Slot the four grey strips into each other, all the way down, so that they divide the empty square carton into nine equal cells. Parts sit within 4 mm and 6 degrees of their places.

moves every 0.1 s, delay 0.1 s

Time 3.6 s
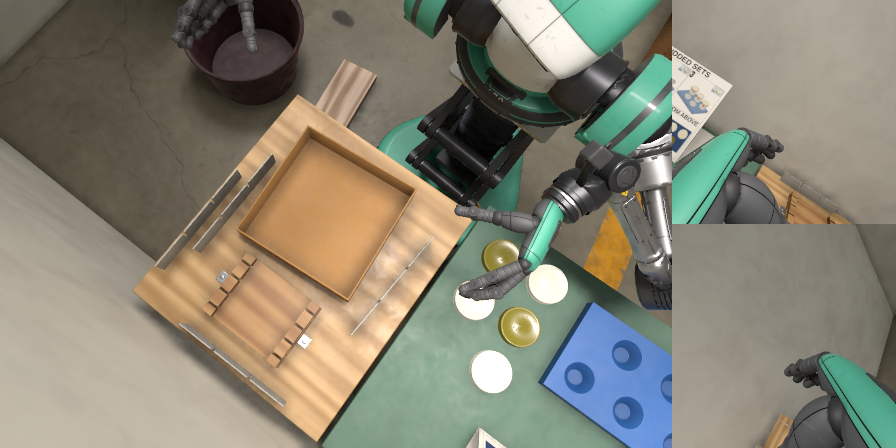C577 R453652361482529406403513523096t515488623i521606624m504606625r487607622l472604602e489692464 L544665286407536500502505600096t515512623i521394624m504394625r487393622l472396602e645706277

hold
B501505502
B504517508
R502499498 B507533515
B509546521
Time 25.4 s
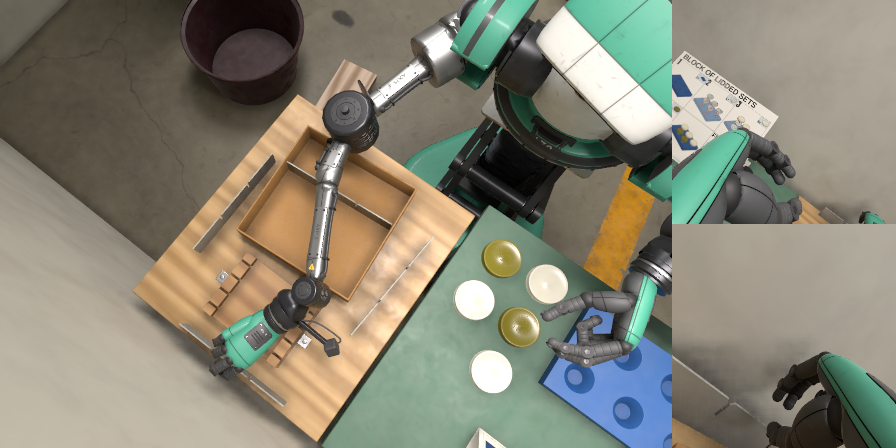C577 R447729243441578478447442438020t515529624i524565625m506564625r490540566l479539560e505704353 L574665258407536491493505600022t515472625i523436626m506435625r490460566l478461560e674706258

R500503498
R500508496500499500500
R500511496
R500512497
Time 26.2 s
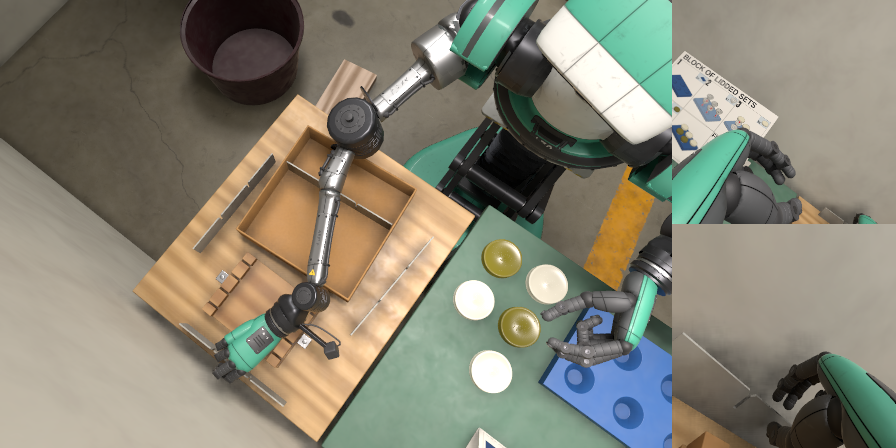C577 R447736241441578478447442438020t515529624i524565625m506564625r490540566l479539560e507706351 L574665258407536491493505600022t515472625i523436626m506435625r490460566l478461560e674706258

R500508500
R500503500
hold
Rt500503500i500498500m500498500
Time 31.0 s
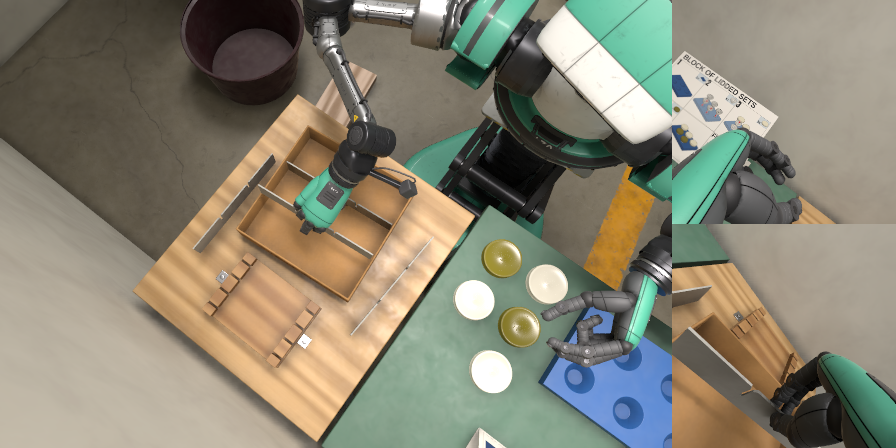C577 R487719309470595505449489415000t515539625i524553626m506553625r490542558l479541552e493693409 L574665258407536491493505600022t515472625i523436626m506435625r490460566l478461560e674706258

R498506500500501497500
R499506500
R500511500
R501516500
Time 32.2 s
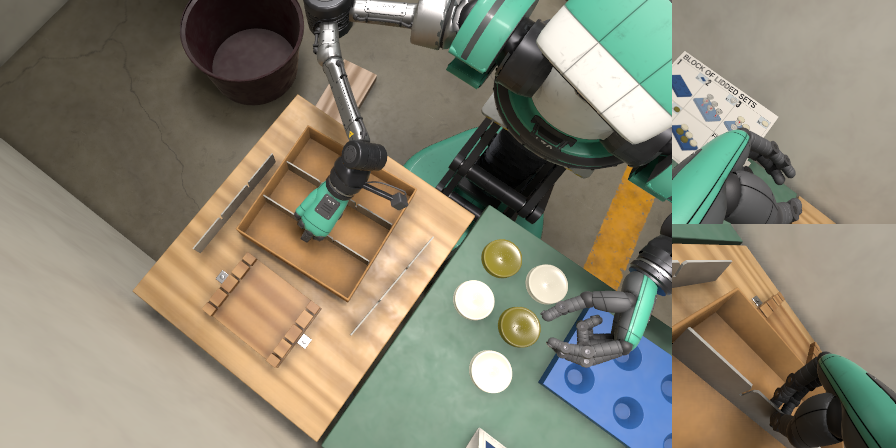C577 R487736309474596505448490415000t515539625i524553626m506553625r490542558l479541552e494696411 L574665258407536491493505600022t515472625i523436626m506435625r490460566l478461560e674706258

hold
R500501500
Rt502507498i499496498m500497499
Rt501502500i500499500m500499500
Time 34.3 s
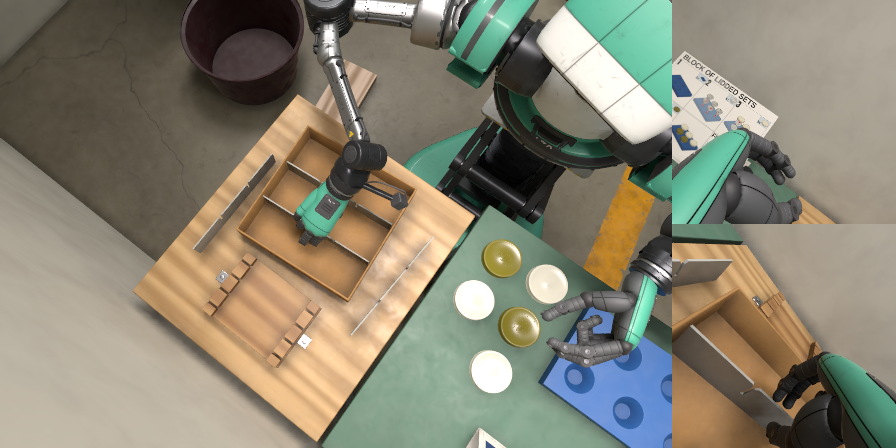C577 R487736309474596505448490415021t515529625i523564625m507565626r490540566l479539559e494696411 L574665258407536491493505600022t515472625i523436626m506435625r490460566l478461560e674706258

hold
R500485500
R501470500500499500500
R506463498500496501500
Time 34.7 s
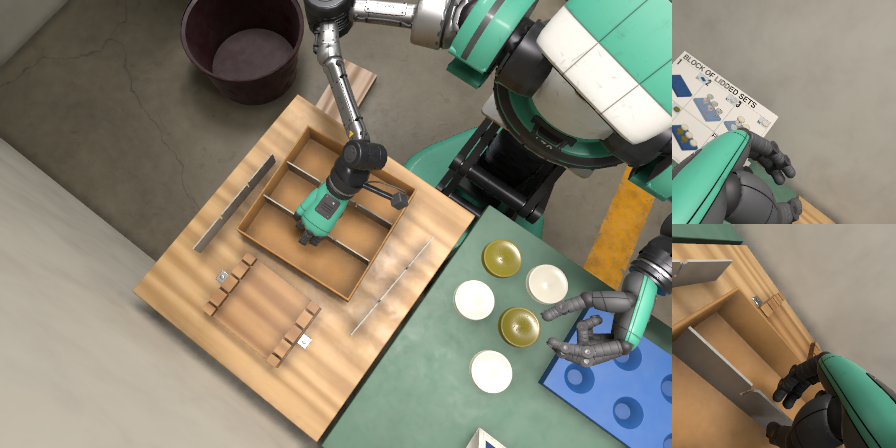C577 R487734309474596505447490415021t515529625i523564625m507565626r490540566l479539559e494696411 L574665258407536491493505600022t515472625i523436626m506435625r490460566l478461560e674706258

R512465495500492503500
R517476492500487504500
R521488491501483505500
R523496490501481505500
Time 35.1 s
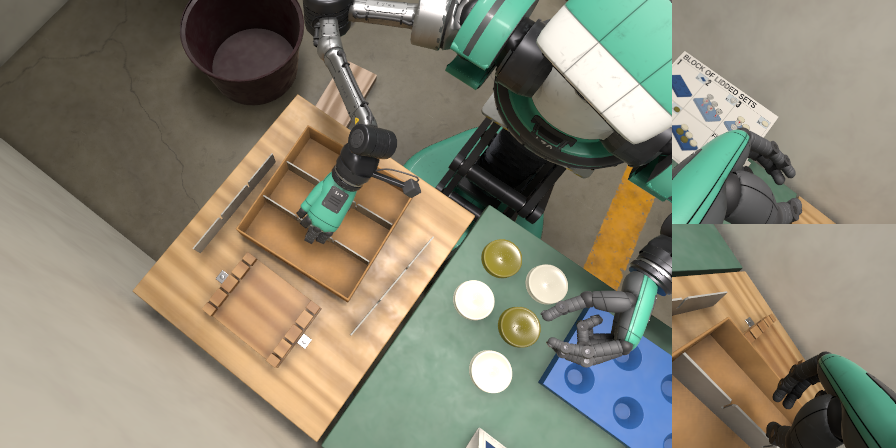C577 R491720307470595502458489410021t515529625i523564625m507565626r490540566l479539559e494693409 L574665258407536491493505600022t515472625i523436626m506435625r490460566l478461560e674706258

R523499490500481505500
R523500490500482505500
R523500490500482505500e499498499
R523500490500481505500
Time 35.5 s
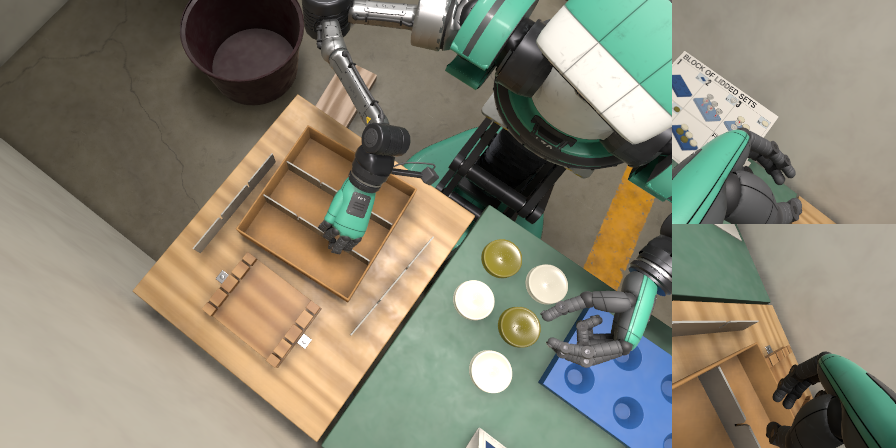C577 R500719302463593494484487402021t515529625i523564625m507565626r490540566l479539559e493694408 L574665258407536491493505600022t515472625i523436626m506435625r490460566l478461560e674706258

R523499490500481506500t500501499m500499499
R523499490500482505500
R522500490500482505500t500501500m500499500
R522500491500482505500
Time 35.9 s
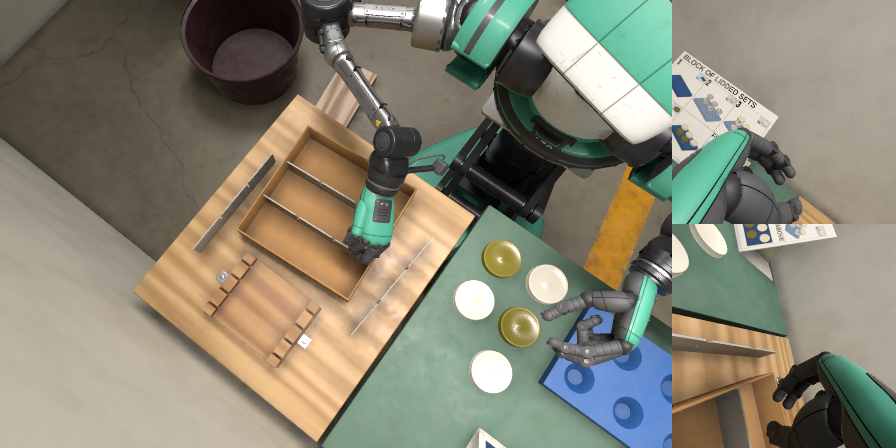C577 R510719298459590484512488402019t515530624i523564625m507564625r490540566l479539559e493694406 L574665258407536491493505600022t515472625i523436626m506435625r490460566l478461560e674706258

R523500491500481505500i500499500
R522499490500481505500
R522500490500482505500
R522501490500482505500
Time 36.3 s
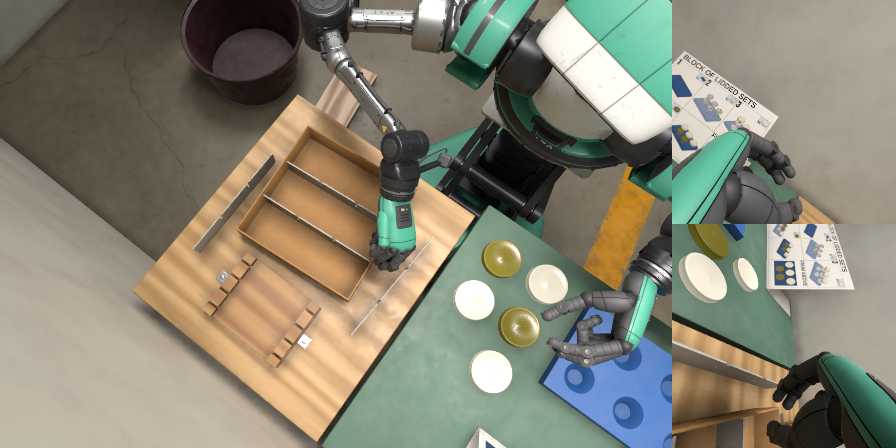C577 R519719293458586472540490409019t515530625i523564625m507564625r490540566l479539559e492694402 L574665258407536491493505600022t515472625i523436626m506435625r490460566l478461560e674706258

R522503490500482505500
R521509491500482505500
R520516492500483505500
R513521494500488503500e501505494
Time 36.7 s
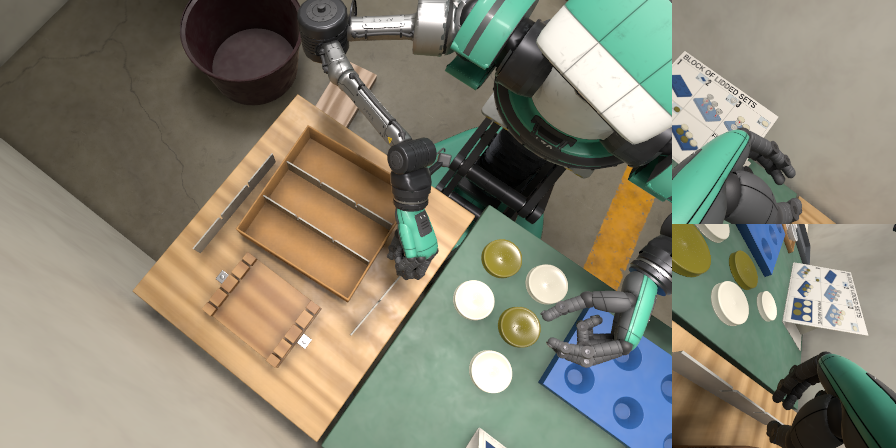C577 R529721288460583461563494422019t515530625i523563625m507564625r490540566l479539559e492696397 L574665258407536491493505600022t515472625i523436626m506435625r490460566l478461560e674706258

R507521497500494501500e501504499
R502514499
hold
hold
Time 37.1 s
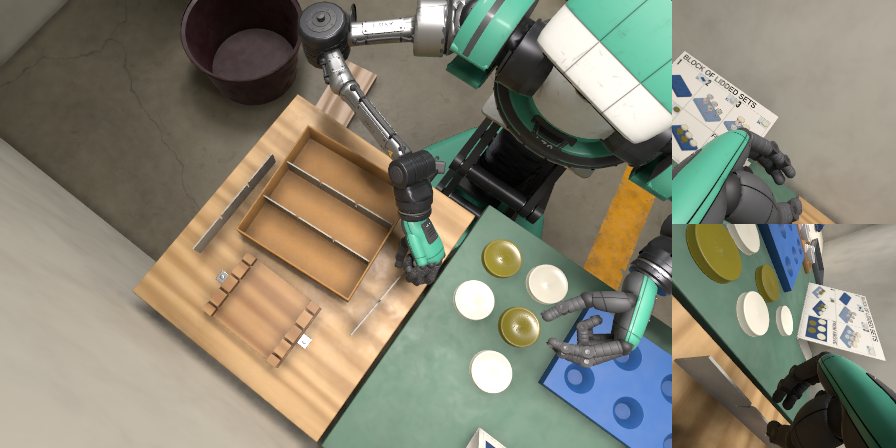C577 R533729286462582457571496430018t515530625i523563625m507564625r490540566l479539559e492698396 L574665258407536491493505600022t515472625i523436626m506435625r490460566l478461560e674706258

hold
hold
hold
hold
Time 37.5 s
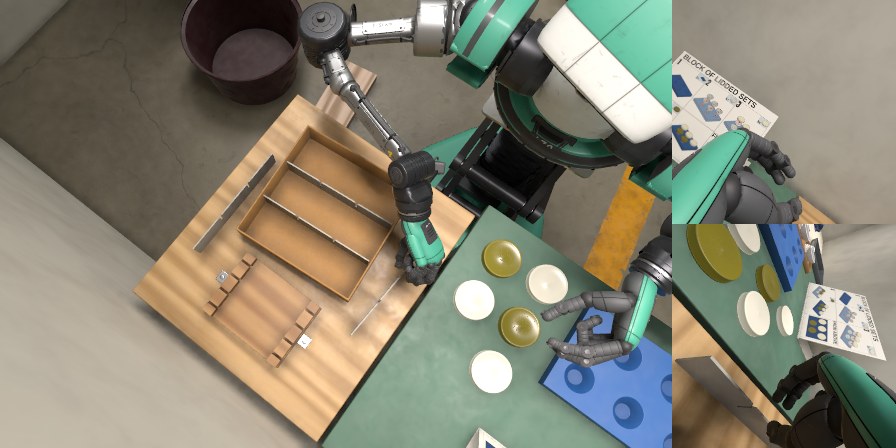C577 R533729286462582457571496430018t515530625i523563625m507564625r490540566l479539559e492698396 L574665258407536491493505600022t515472625i523436626m506435625r490460566l478461560e674706258

R500499500
hold
hold
hold
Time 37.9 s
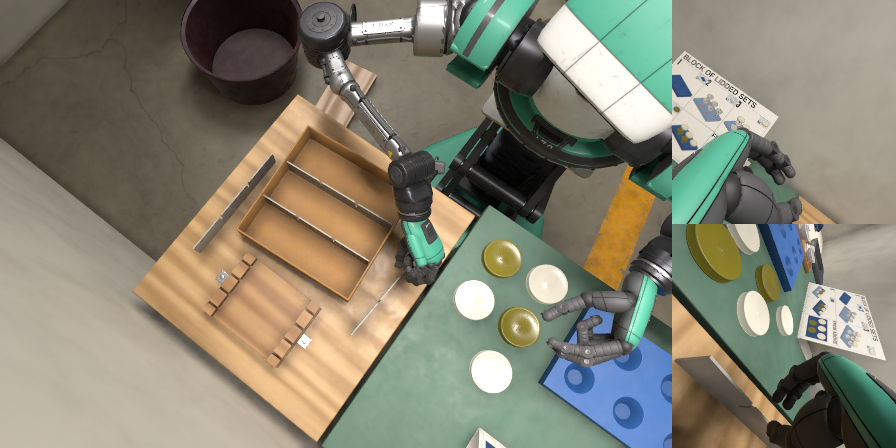C577 R533729286462582457571496430018t515530625i523563625m507564625r490540566l479539559e492698396 L574665258407536491493505600022t515472625i523436626m506435625r490460566l478461560e674706258

R500506501
R500513502499499500500
R500517502
R501517501
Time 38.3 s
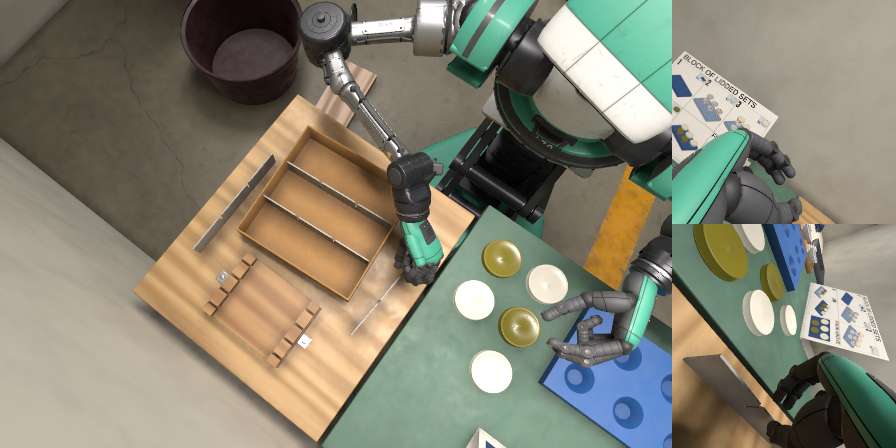C577 R533732287463582456572496430018t515530625i523563625m507564625r490540566l479539559e492699397 L574665258407536491493505600022t515472625i523436626m506435625r490460566l478461560e674706258

R501517500
R500516500
R500510500
hold
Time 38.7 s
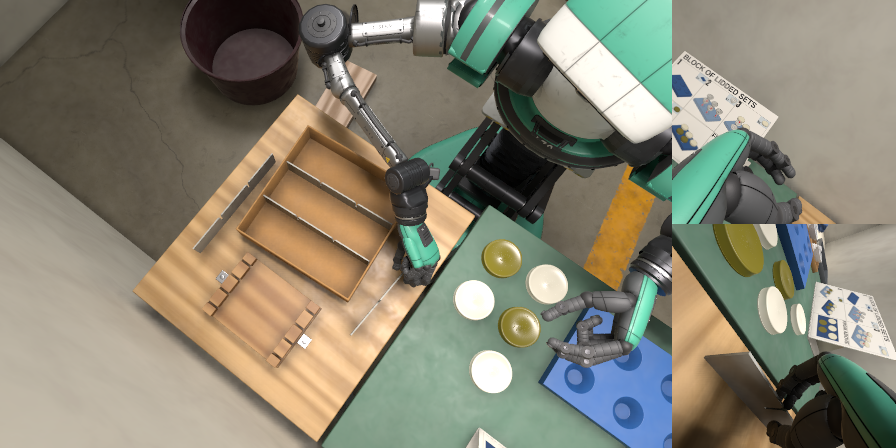C577 R533739287463582456572496431018t515530625i523563625m507564625r490540566l479539559e493702398 L574665258407536491493505600022t515472625i523436626m506435625r490460566l478461560e674706258

hold
Rt500504500i500498501m500497500
Rt500506500i500496501m500495500
Rt500506500i500495500m500495500
Rt500506500i500493500m500494500
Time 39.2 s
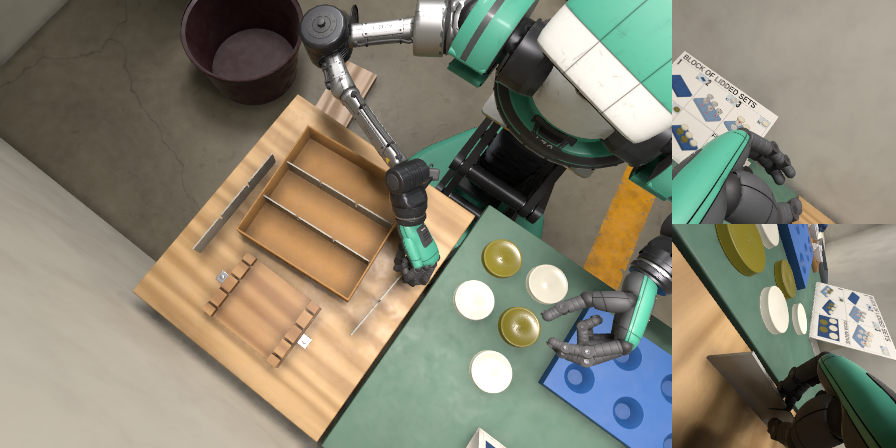C577 R533739287463582456572495431012t515534625i524561626m507560626r490540566l479539559e493702398 L574665258407536491493505600022t515472625i523436626m506435625r490460566l478461560e674706258

Rt500505500i500493500m500494500
Rt500505500i500494500m500494500
Rt500504499i500495499
Rt500505498m499498499r500500499
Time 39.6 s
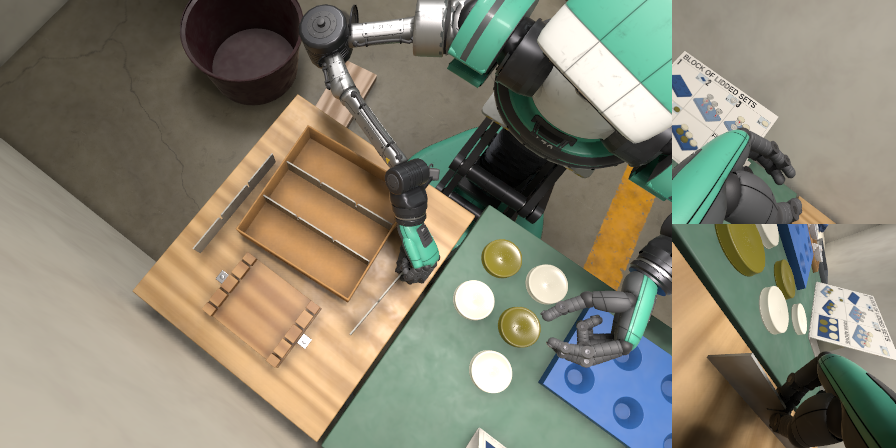C577 R533739287463582456572495431001t515538625i524554626m507554626r490540566l479539559e493702398 L574665258407536491493505600022t515472625i523436626m506435625r490460566l478461560e674706258

Rt500508496i499497498m499497497r500500497l500500497
hold
Rt501509497i499496498m500496498r500500497
R500498501i499495499r500500497l501500498
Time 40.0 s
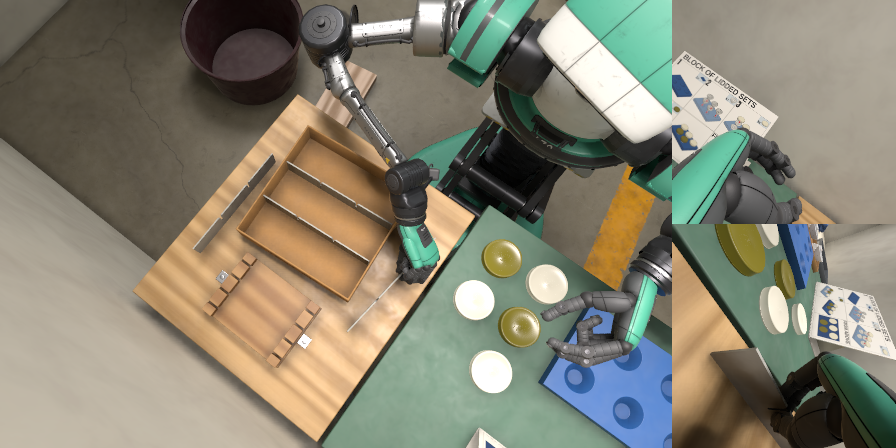C577 R533739287463582456572495431000t515540624i524554625m506554625r490540563l479539557e493702398 L574665258407536491493505600022t515472625i523436626m506435625r490460566l478461560e674706258

R500485501t501508498l501501498
R500469500r500500497l500501498
R501458500
R501454500r500501498l500500498
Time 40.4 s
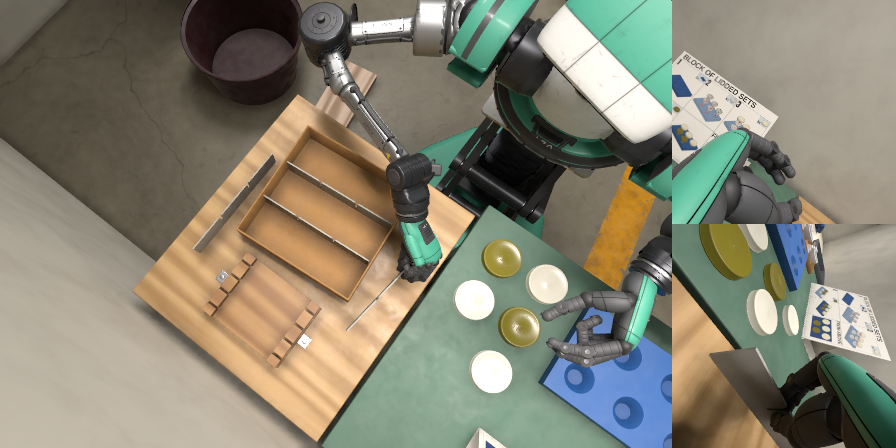C577 R533731287463582456572495430000t515539624i524553626m506554625r490540560l479540554e493700397 L574665258407536491493505600022t515472625i523436626m506435625r490460566l478461560e674706258

R499453500500501498500e498482494
R496453499499501494500e498483499
R492459498497503489500r499501499l500501499
R489467498496504484500
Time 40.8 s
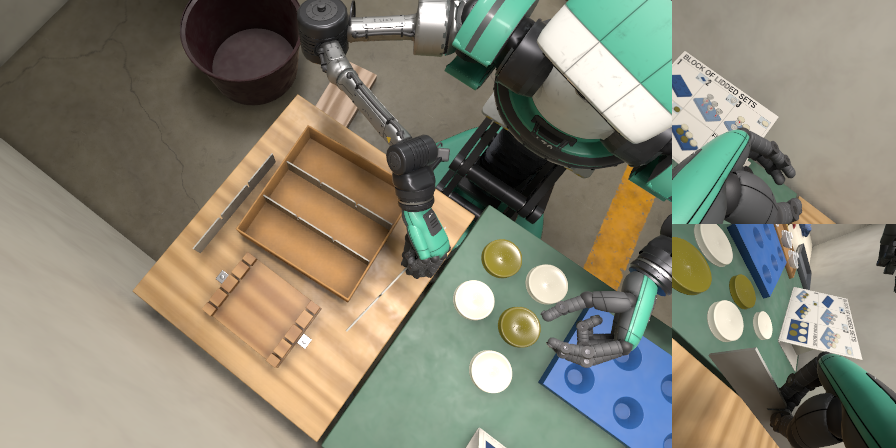C577 R532711286467583455571490430000t515539624i524553626m506554625r490541559l479540553e492693396 L574665258407536491493505600022t515472625i523436626m506435625r490460566l478461560e674706258

R488476497496504482500
R487481497496504481500
R487484497496505481500
R488484497496505482500
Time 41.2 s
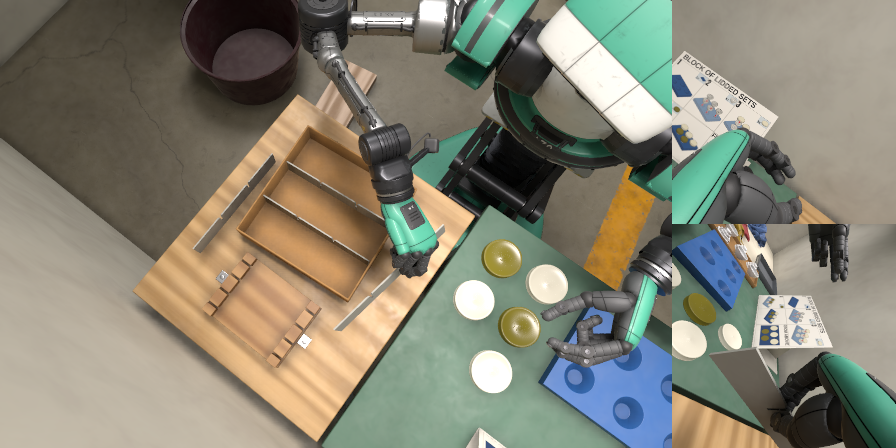C577 R527702285487587452560469427000t515539624i524553626m506554625r490541558l478541552e492693400 L574665258407536491493505600022t515472625i523436626m506435625r490460566l478461560e674706258

R488484497496505482500
R488484497495504482500 L499500500499501500500
R488485497495504482500 L490502500495503500500
R487485497496505482500 L480504499491506500500
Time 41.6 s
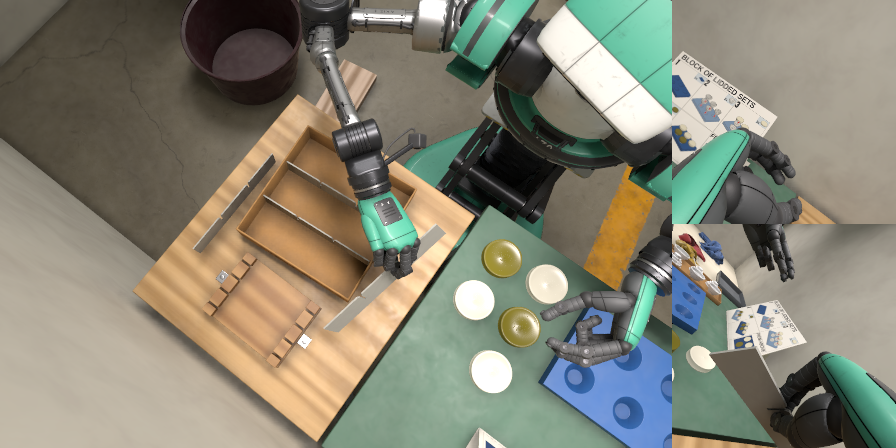C577 R523695284506585447545450426000t515539624i524553626m506554625r490541558l478541552e493694403 L573665258407536492494507600022t515472625i523436626m506435625r490460566l478461560e674706258

R487485497496505481500 L473506499488509500500
R488485497496504481500 L470507499486511500500
R488485497496504482500 L469507499485511500500
R489485497496505482500e501500505 L468506499485511500500
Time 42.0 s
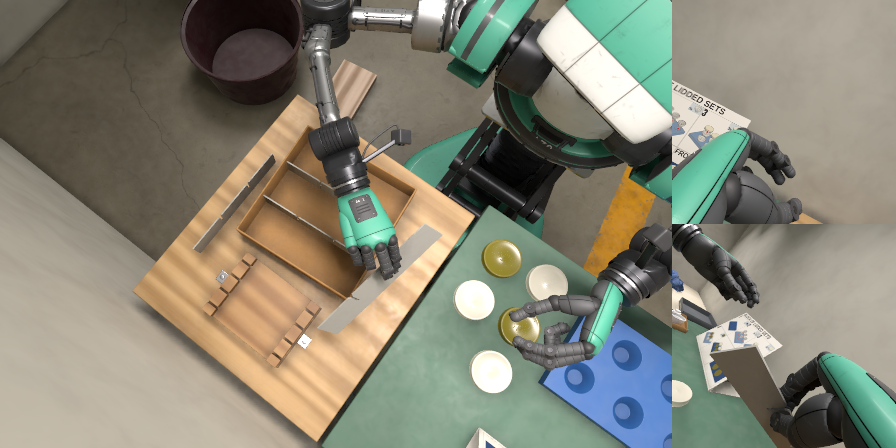C577 R519688282525577442524437427000t515539624i524553626m506554625r490541558l478541552e493696406 L561668258407536498507524597022t515472625i523436626m506435625r490460566l478461560e672710259

R488486497496505482500 L468507499485511500500
R489485498495505482500 L468507499485511501500
R489486498495504482500 L468507498485511501500
R489486497496504481500 L468506499485511500500
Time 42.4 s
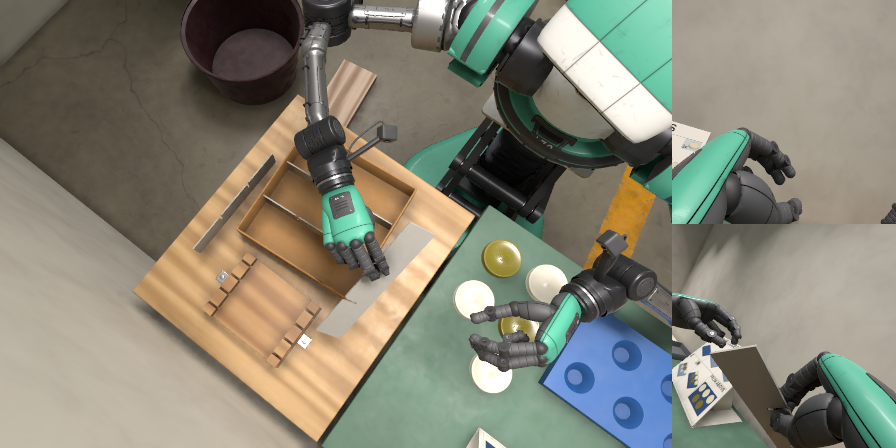C577 R514682281540564435501429430000t515539624i524553626m506554625r490541558l478541552e493697407 L547671258407536505522545587022t515472625i523436626m506435625r490460566l478461560e668714259

R489486497496504481500 L466506500485511500500e485500497
R489486497496505482500 L464506501485511501500
R489487497496505482500 L461507505487510501500
R490486498496504482500 L460506509490507500500
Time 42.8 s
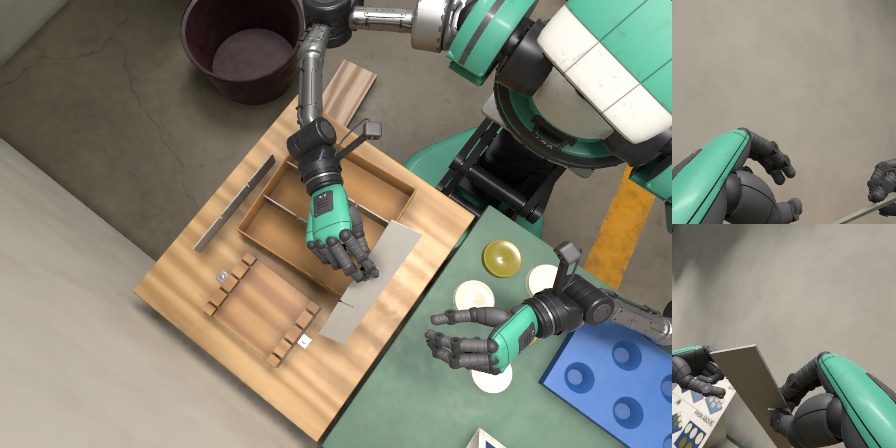C577 R509675279551546428473428436000t515539624i524553626m506554625r490541558l478541552e494699408 L530674259408538513536563569022t515472625i523436626m506435625r490460566l478461560e658714258

R491488498496504484500 L465504512495504500500
R493490498497503488500 L473502512
R497494499498502493500 L486501507
L496500502
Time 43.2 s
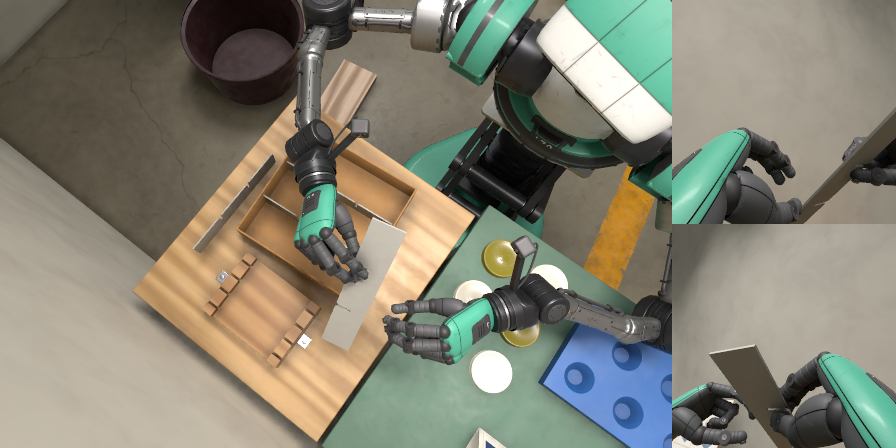C577 R506670278556533424459432440000t515539624i524553626m506554625r490541558l478541552e494700408 L519675263409539515539566564022t515472625i523436626m506435625r490460566l478461560e648716259

hold
L500499500499500500500
L500499501
hold
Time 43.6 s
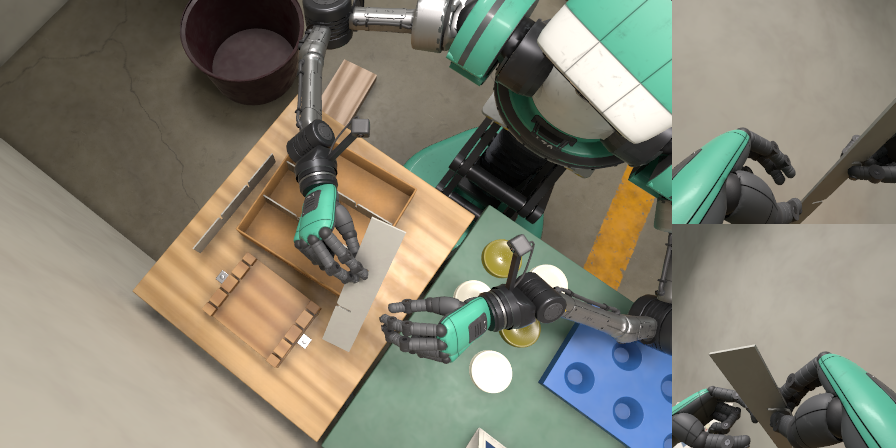C577 R506670278555532423457432440000t515539624i524553626m506554625r490541558l478541552e494700408 L519676263409539514538567564022t515472625i523436626m506435625r490460566l478461560e646716259

L500500501501500501500
L496500504505499502500e493506503
L491501508508497504500e485512507
L486501510507497504500e480513509
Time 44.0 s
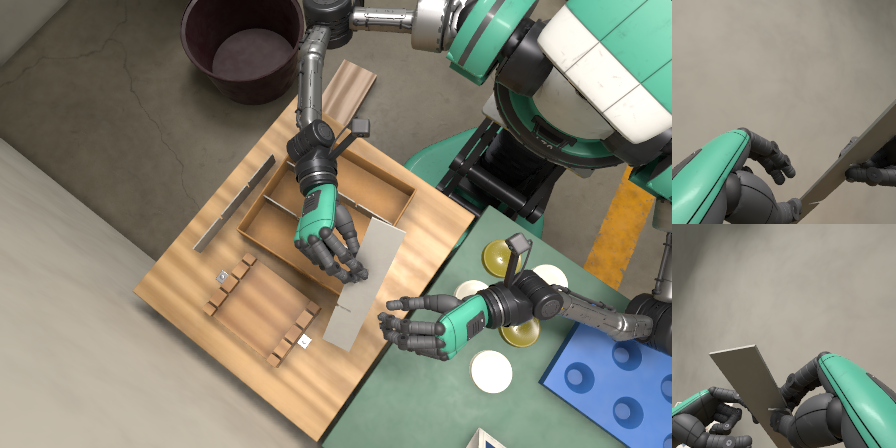C577 R506670278555533423458432440000t515539624i524553626m506554625r490541558l478541552e494700408 L517676264408536515537565567022t515472625i523436626m506435625r490460566l478461560e645717259

L483501510505498502500e478510509
L482500510
L484500508
L490500505
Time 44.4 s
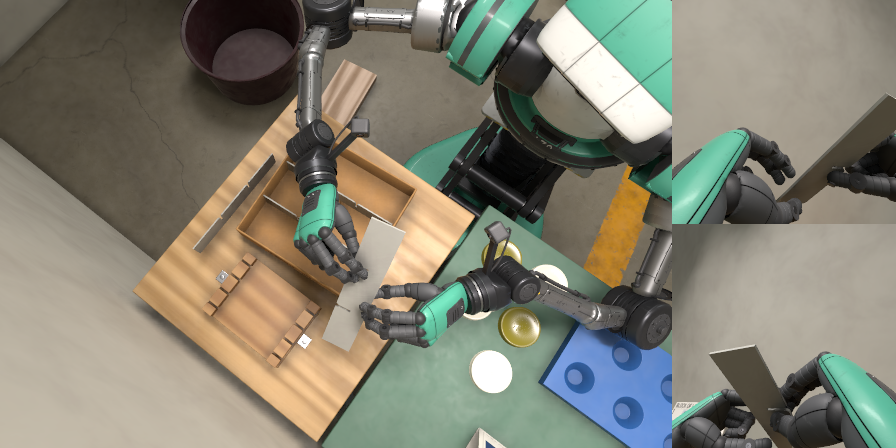C577 R506670278555533423458432440000t515539624i524553626m506554625r490541558l478541552e494700408 L510676269407533515533561572022t515472625i523436626m506435625r490460566l478461560e636721263

L496500502
L500499501
Lt500495500i500503500m500503500
Lt500493500i500505500m500505500
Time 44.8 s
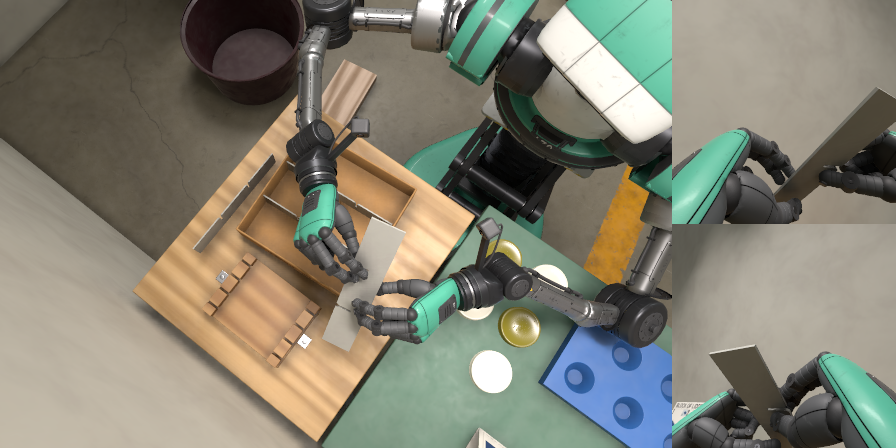C577 R506670278555533423458432440000t515539624i524553626m506554625r490541558l478541552e494700408 L509676270407533515533561572021t515472625i523436626m506435625r490460566l478461560e633721264

Rt502508498i499494498r500501499 Li500506500m500505500
Lt500494500i500506500m500505500
Lt500494500i500506500m500505500
Lt500494500i500506500m500505500
